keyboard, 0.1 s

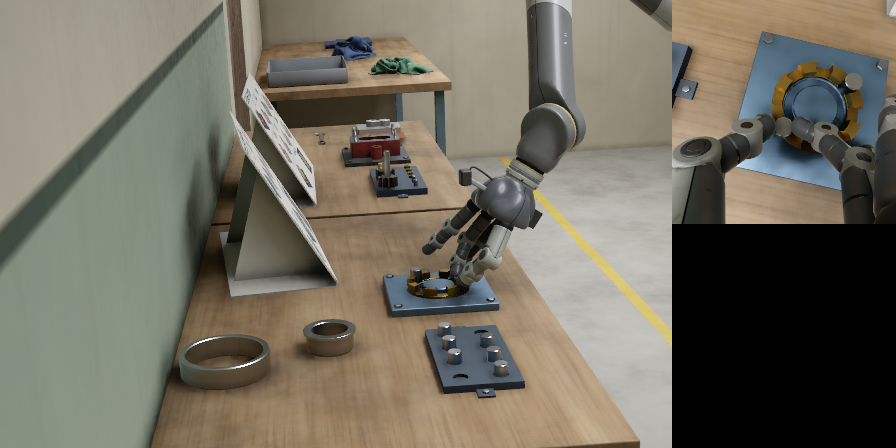R 180 561 1655, -56 82 -11, -22 -2 98, 15, tips 0 -21 175, 30 102 174, 0 18 178, -30 94 177. Base. Camera 612, -2 27 96, 100 6 0

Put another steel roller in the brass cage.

> f1 x2 thumb 0 -3 1 index 0 -2 1 middle 0 4 2
